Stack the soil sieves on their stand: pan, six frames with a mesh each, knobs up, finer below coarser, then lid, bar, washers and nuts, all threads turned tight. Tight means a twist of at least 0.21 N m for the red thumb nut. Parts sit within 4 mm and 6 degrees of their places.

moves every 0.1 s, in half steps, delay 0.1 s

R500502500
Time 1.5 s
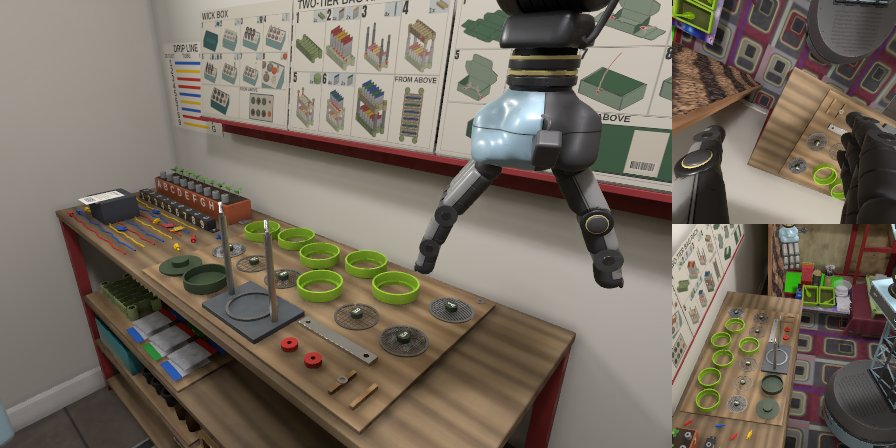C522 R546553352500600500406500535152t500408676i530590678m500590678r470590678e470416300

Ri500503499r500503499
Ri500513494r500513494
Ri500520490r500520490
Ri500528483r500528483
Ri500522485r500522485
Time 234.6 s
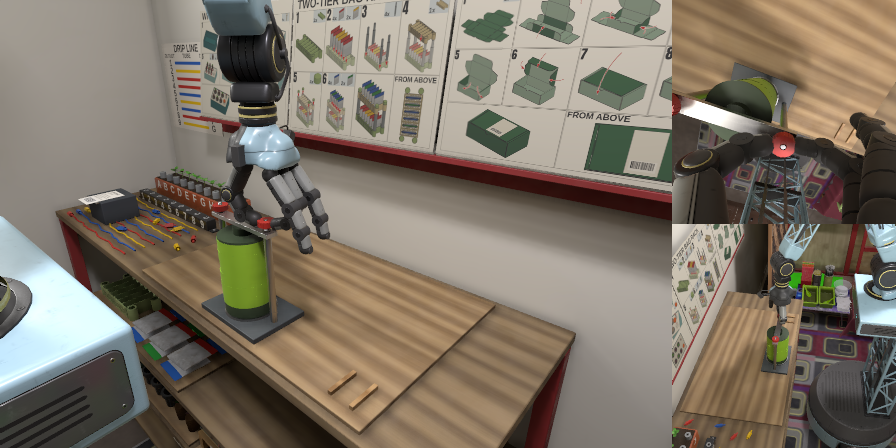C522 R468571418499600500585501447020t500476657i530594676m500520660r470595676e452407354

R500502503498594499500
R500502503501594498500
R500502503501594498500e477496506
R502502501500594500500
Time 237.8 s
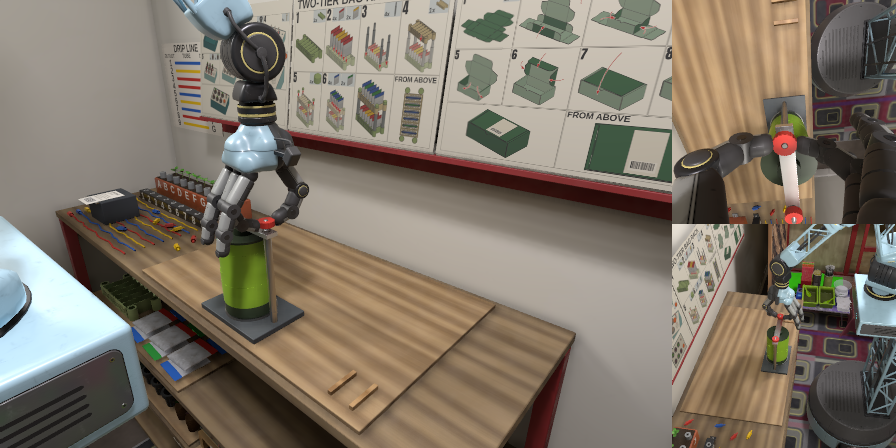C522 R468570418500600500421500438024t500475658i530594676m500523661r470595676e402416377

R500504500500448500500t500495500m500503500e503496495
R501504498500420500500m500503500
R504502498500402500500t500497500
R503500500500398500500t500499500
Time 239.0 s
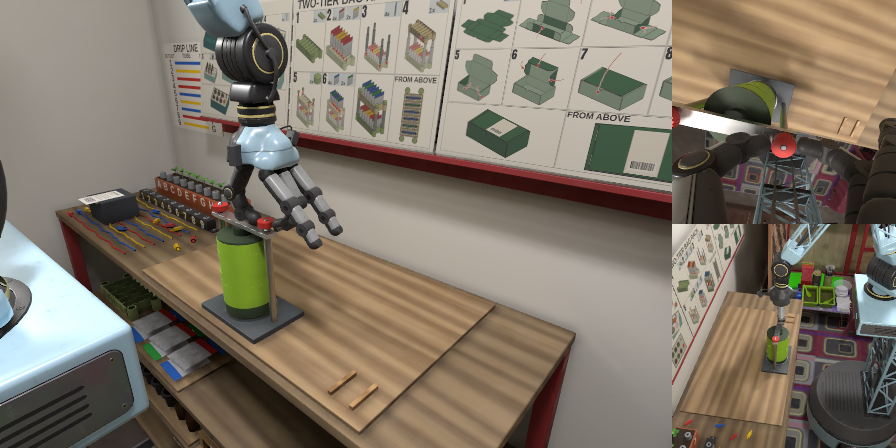C522 R468571418500600500589500454030t500472658i530622659m500526660r470622659e422409367

R500502500502404501500r500502499
R500502500502404501500i500501499
R501502498500404500500
R500502497500404500500
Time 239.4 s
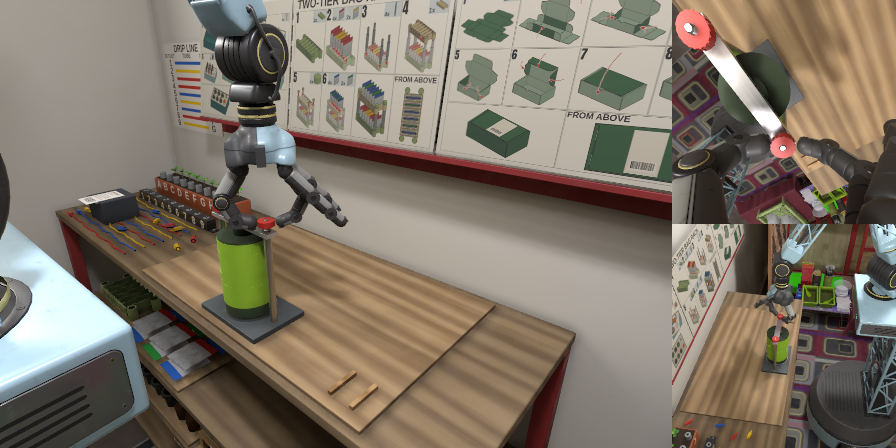C522 R468571418500600500596500526030t500472658i530624657m500526660r470624658e430408364

R500502500500404500500r500502498e520496485
R500502500499404502500
R500502500499404502500
R501502498500404500500
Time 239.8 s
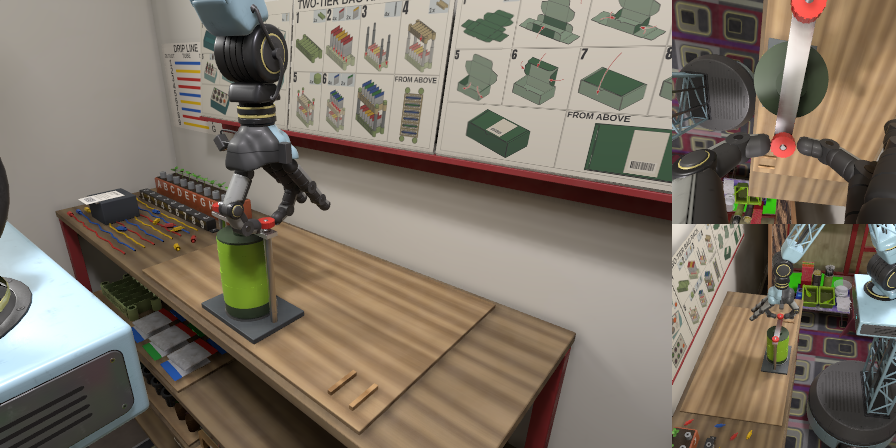C522 R467571418500600500554500584030t500472658i530625657m500526660r470623659e435407361

R501500498500404500500
R500500500500408500500
R502502501500440500500
hold
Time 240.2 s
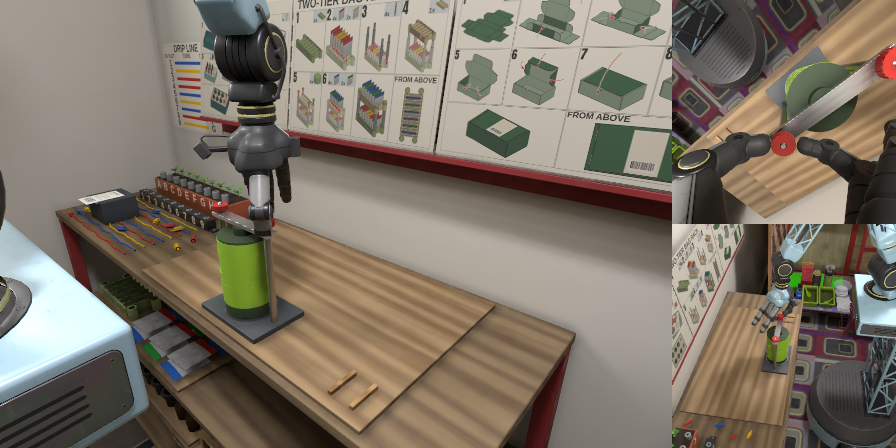C522 R468571418500600500487500599030t500472658i530625657m500526660r470623659e441407358

R500502500500498500500
hold
R500502500t500501500m500499500r500502498
R498502499500504500500t500505500m500495500
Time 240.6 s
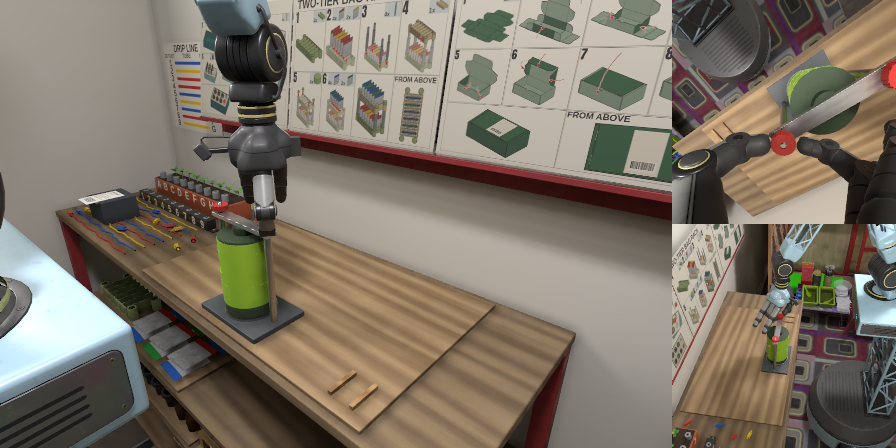C522 R468571418500600500483500599030t500472658i530625657m500526660r470623659e442407358

R498502499500508500500
R498502499500516500500t500499500m500495500
R497502500500528500500t500500499m500497499r500502498
R499504502500554500500t500505497i500495505m500490495r500499501
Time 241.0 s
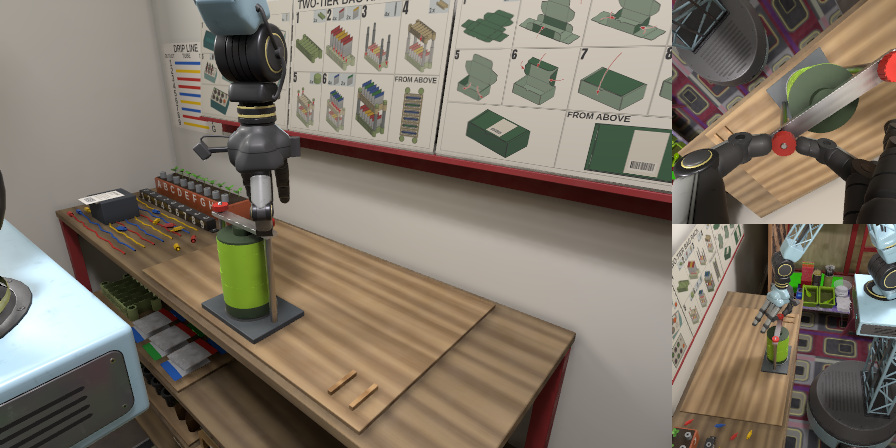C522 R468571418500600500493500600026t500474658i530625657m500523660r470622659e441407358

R500502500500578500500t500511495i500493506m500485492r500496504
R501502498500590500500t500511495i500493506m500484491r500492506
R501502498500594500500t500512495i500492506m500483492r500491507
R500500500500596500500i500492506r500492506
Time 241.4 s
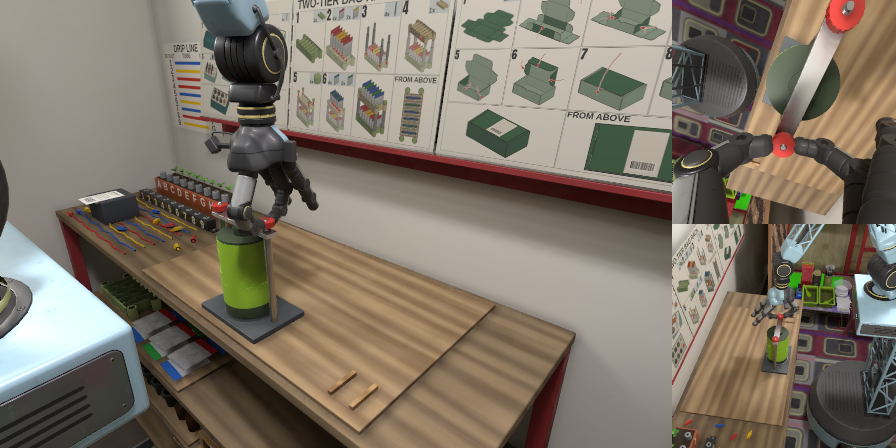C522 R468571418500600500550500587021t500476657i530618663m500520659r470616664e437407360

R500500500500596500500i500492506r500492505
R500502500501596498500i500492505m500482491r500494504
R500502500501598498500i500492505r500495503e463500511
R500502500500598500500i500492505r500494503
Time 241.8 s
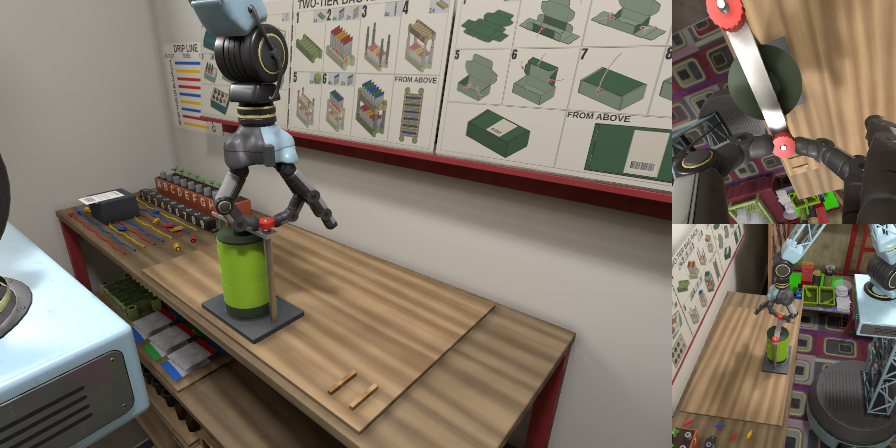C522 R468571418500600500595500531021t500476657i530608670m500520659r470607670e432407363

R500502500500598500500i500492504r500495503
R500500500500598500500r500495502
R498500499500598500500r500495502
R500502500500598500500i500496502
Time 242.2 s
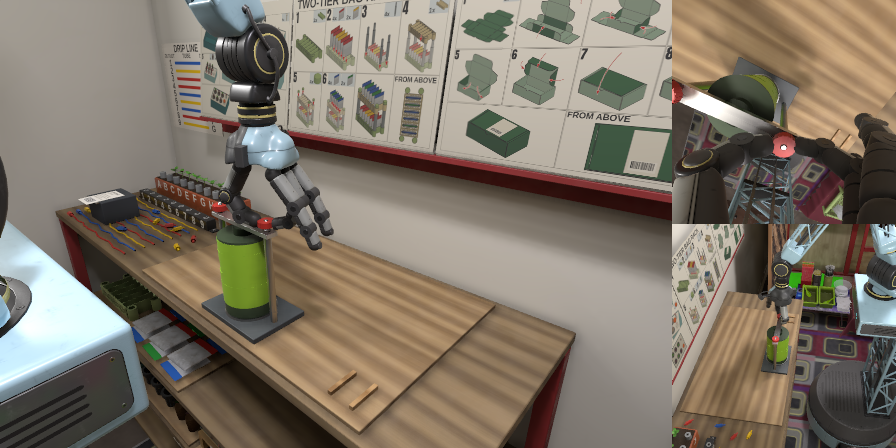C522 R468571418500600500590500457021t500476657i530599674m500521659r470601674e425408366

R499502502500596500500i500496502r500495502
R499500502500596500500
R499500502500598500500
R499502502500598500500e449514518
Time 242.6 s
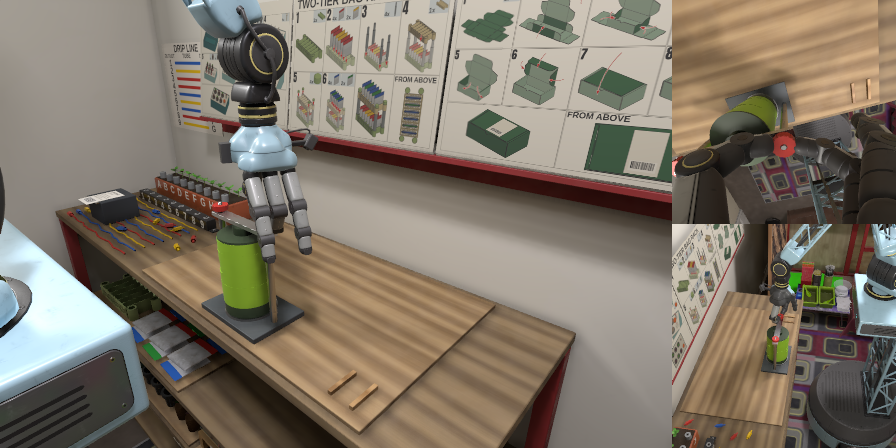C522 R468571418499600500538500407021t500477657i530596676m500521660r470595676e418410370

R499502502498598499500
R499500502498598499500
R499502502500598500500
R499502502500598500500
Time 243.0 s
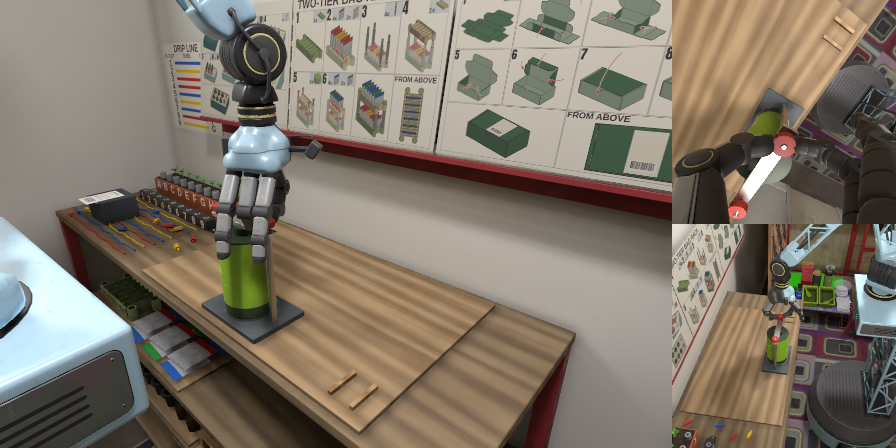C522 R468571418500600500464500407021t500477657i530595676m500521660r470595676e407414375

R499500502500596500500
R499500502500568500500
R499502502498528499500
hold
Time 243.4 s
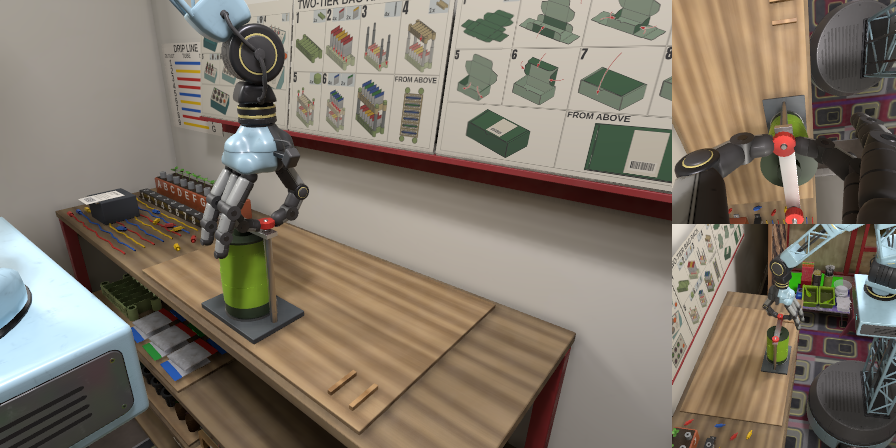C522 R468571418500600500418500442021t500477657i530595676m500521660r470595676e398419380

hold
R499500502500496500500t500509495m500483491e494498498
R499500502500494500500t500504498m500492497e487502501
R499502502500492500500t500499500m500499500e486506502
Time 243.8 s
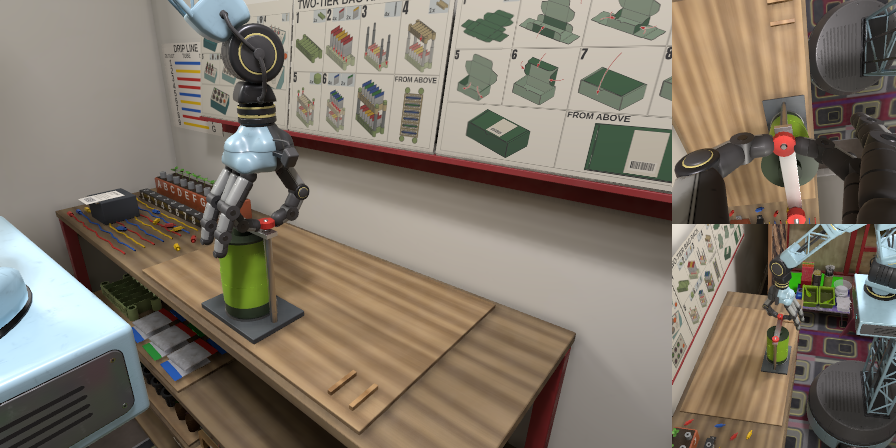C522 R468571418500600500419500442021t500477657i530595676m500521660r470595676e397419380

R499502502500488500500m500501500e487504501
R499502502500478500500
R500502500500462500500t500499499m500500499
R500502500500434500500t500498499m500501499
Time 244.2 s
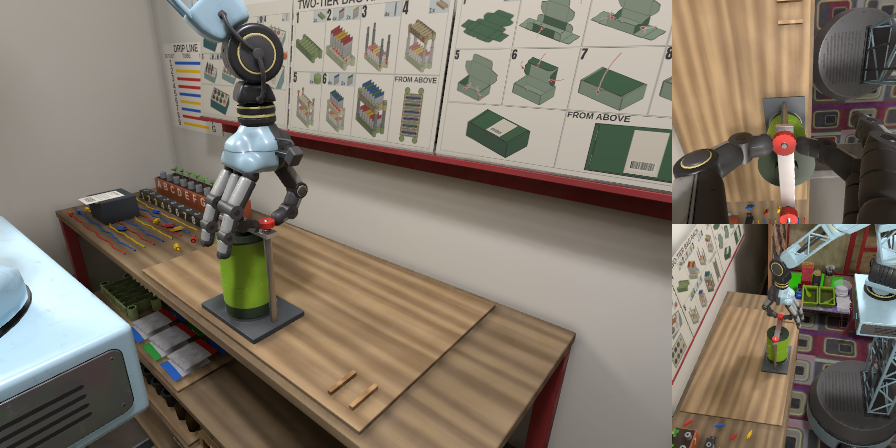C522 R467571418500600500426500432025t500475658i530595676m500523660r470595676e395420381

R501502498500410500500t500496499m500502499
R501502498500398500500t500497500m500502500
R503502500500398500500
R500502500500398500500t500500501i500505497m500501500r500505497
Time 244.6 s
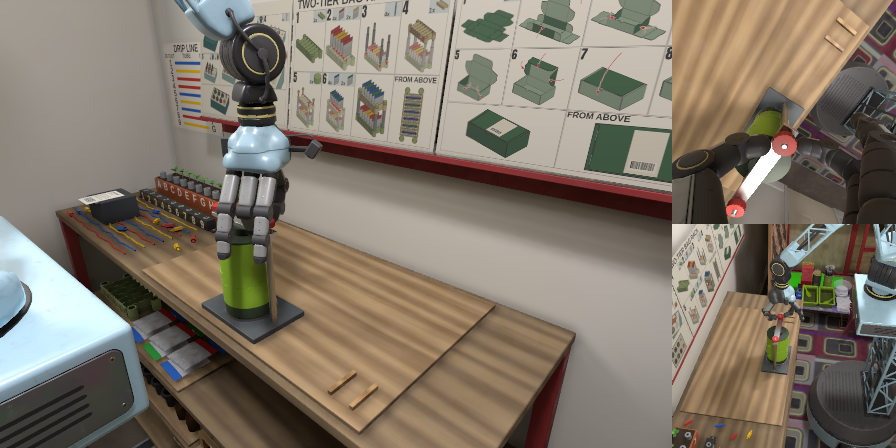C522 R468571418500600500485500401030t500472657i530595676m500525660r470595676e405415376

R500502500500398500500i500517491r500516491
R500502500500400500500i500517490r500517491
R500502500500400500500i500515491r500513492
R500502500500400500500i500512491r500512492
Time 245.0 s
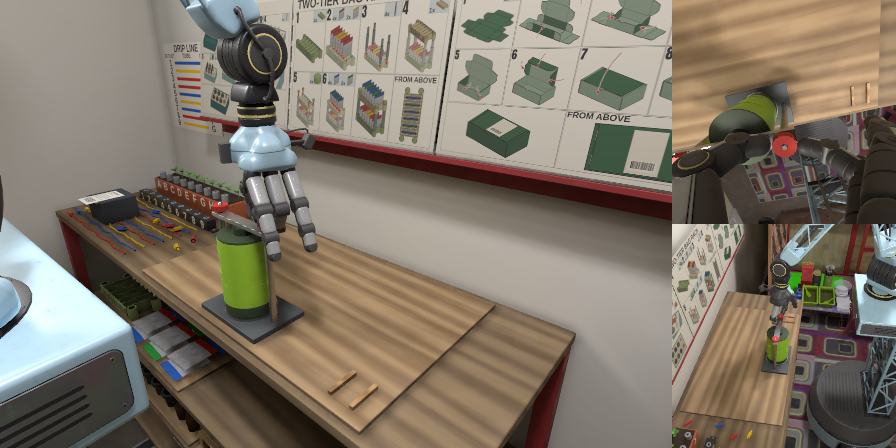C522 R468571418500600500558500419031t500472658i530610668m500526660r470610668e415411371

R500500500500402500500i500510492r500511492
R501502498500404500500i500508494r500509493
R501502498502404501500i500505496r500506495
R500502500502404501500i500503497e528492481
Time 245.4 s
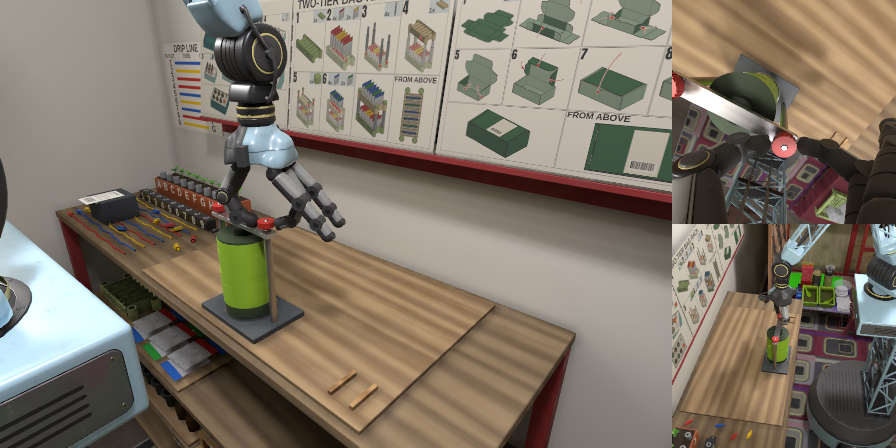C522 R468571418501600500598499481031t500472658i530622659m500526660r470622660e423409367

R500502500500404500500
R498502499500404500500
R501502498499404502500
R501502498500404500500i500503497
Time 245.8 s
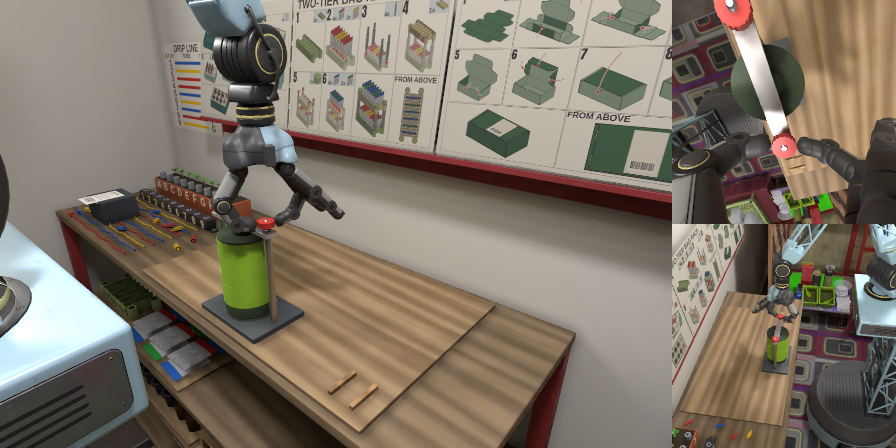C522 R467571418500600500586500552031t500472658i530619662m500526660r470624657e429407364

R500502500500404500500i500503497
R500502500500404500500i500503497
R501502498500404500500i500503497
R501502498500404500500i500503497
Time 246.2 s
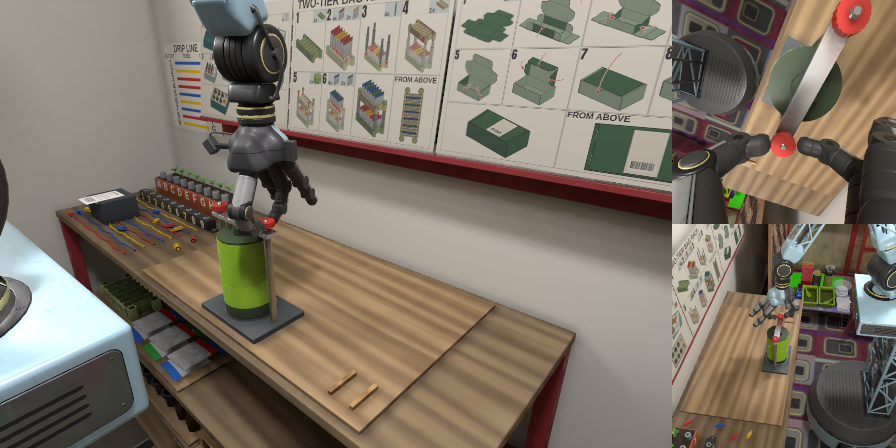C522 R468571418500600500528500596031t500472658i530617663m500526660r470624657e436407361

R500500500500422500500i500504496
R500502500500462500500
Ri500506495
R500502500499500502500
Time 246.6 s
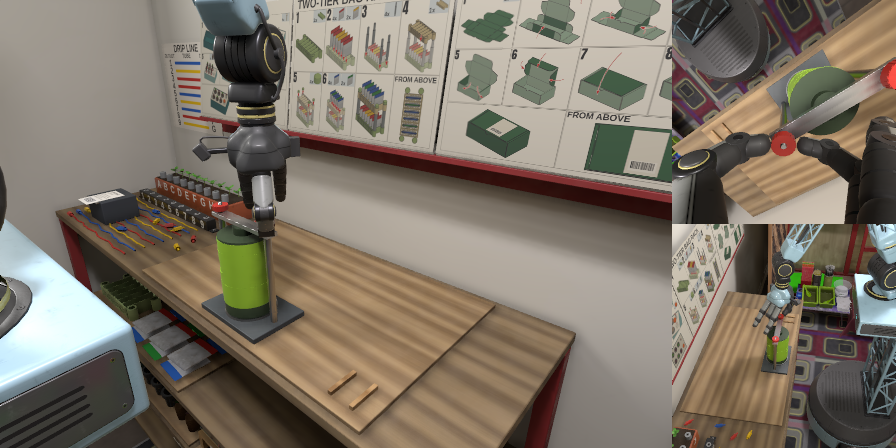C522 R468571418500600500484500599031t500472658i530615665m500526660r470624657e440407359

hold
Ri500505496
R500502500500502500500t500503500i500507494m500497500
R500502500500506500500t500505500m500495500
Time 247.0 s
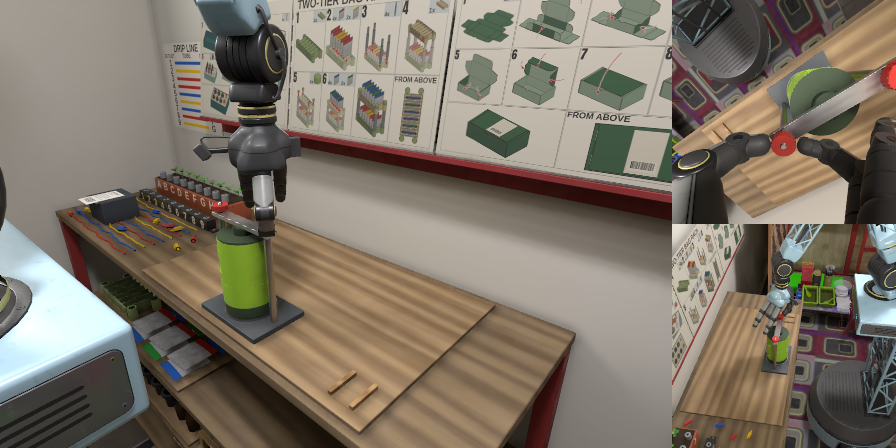C522 R468571418500600500484500599031t500472658i530619662m500526660r470624657e441407359

R502502501500512500500
R500502500500520500500t500499500m500495500
R500502500500538500500t500502498i500499500m500495497r500498502
R500502500500566500500t500507496i500496504m500488494r500494505
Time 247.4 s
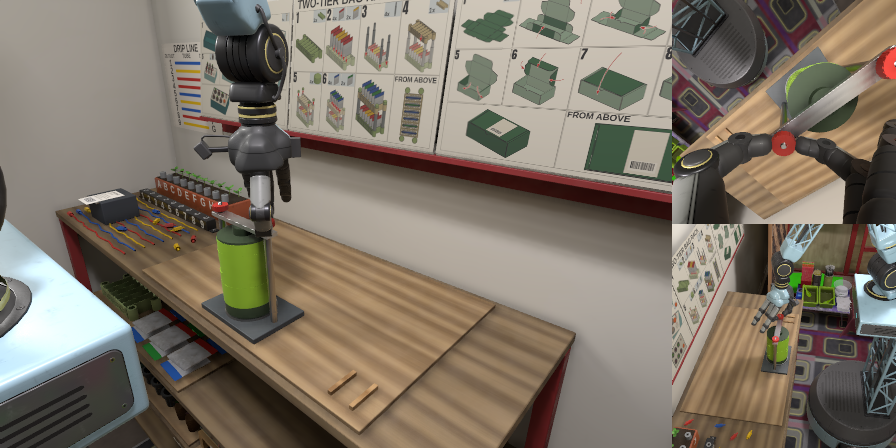C522 R468571418500600500496500600025t500474658i530624657m500522660r470624657e440407359

R500502500500588500500t500512494i500493506m500483490r500493506
R500502500500596500500i500492506m500484492r500492506e463500511
R500502500500598500500t500512495i500492506m500483492r500492506
R500500500501598498500i500492506r500492506
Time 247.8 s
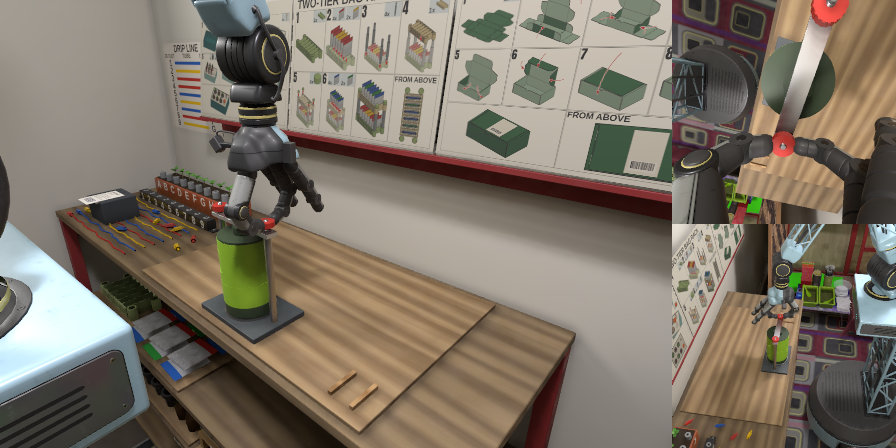C522 R468571418499600500558500581021t500476657i530616664m500520659r470616664e435407362

R500500500500598500500i500492505r500492505
R500502500500598500500i500492505r500492505
R500502500498598499500i500492505r500492505
R499502502498598499500i500492505r500492505
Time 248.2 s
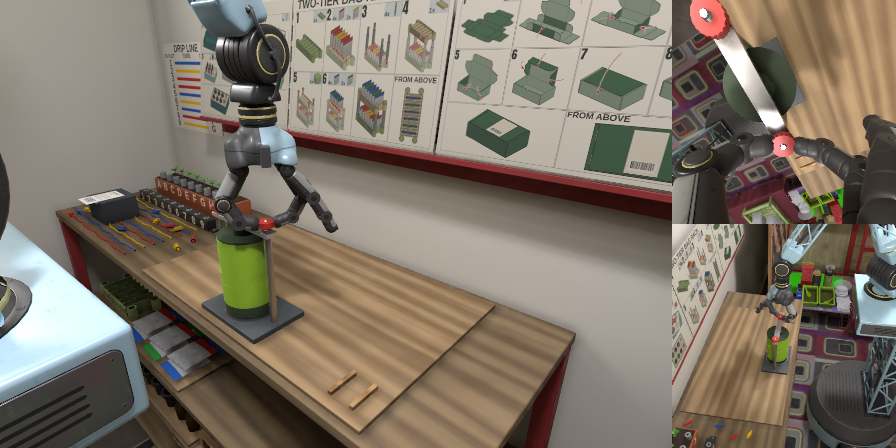C522 R468571418500600500598500519021t500476657i530607670m500520659r470607670e429408364

R499502502500598500500i500492504r500493504
R502502501500596500500
R500502503500596500500
R500502503500598500500i500496502r500498501
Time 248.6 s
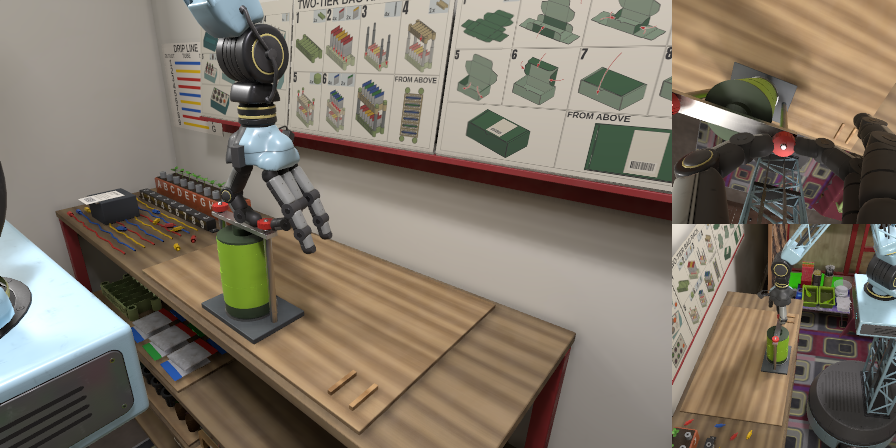C522 R468571418500600500585500448021t500476657i530598675m500520659r470599675e422409368

R502502501500598500500e454510517
R500502503500598500500
R500502503500598500500
R502502501500598500500
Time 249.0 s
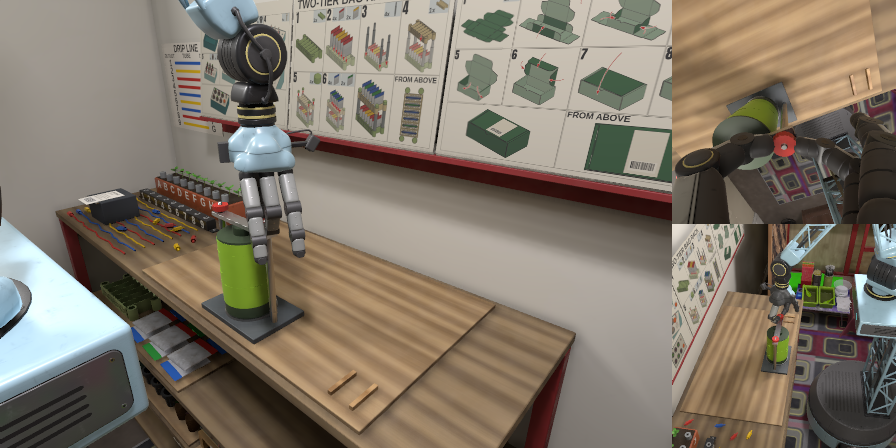C522 R468571418500600500527501404021t500477657i530595676m500521660r470598675e413412372

R502502501498598499500
R502502501498598499500
R502502501500598500500
R502502501500598500500
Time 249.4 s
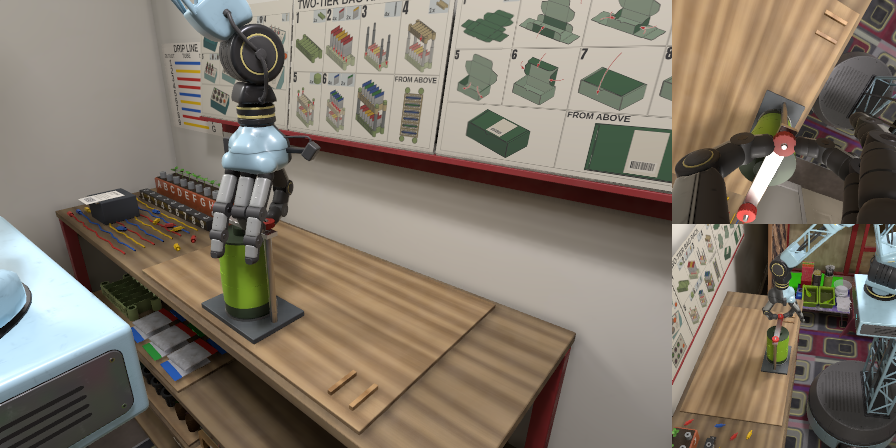C522 R468571418500600500454500411021t500477657i530595677m500521660r470598675e402416377

R502502501500582500500
R502502501500544500500
hold
hold
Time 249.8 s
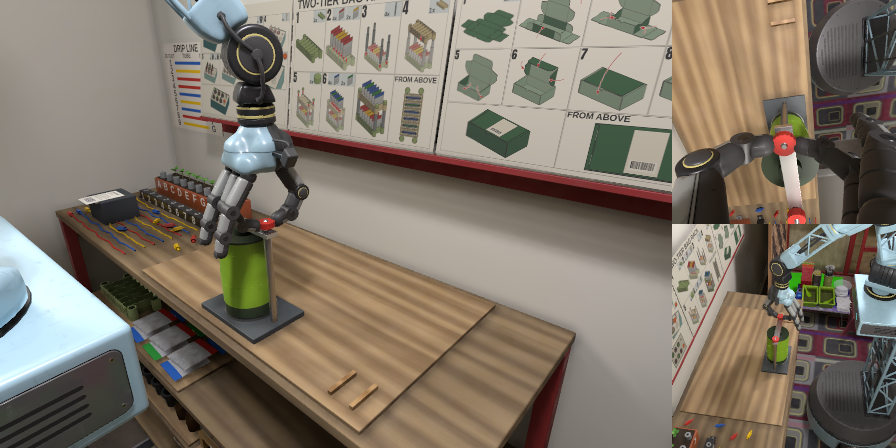C522 R468571418500600500418500443021t500477657i530595677m500521660r470598675e394421382

R502502501500496500500t500509496m500484492r500499500e489504502
R502502501500494500500t500504498m500493497e484508506
R502502501500492500500t500499500m500499500r500501500e485508504
R500502500500488500500m500500501r500501500e489504502
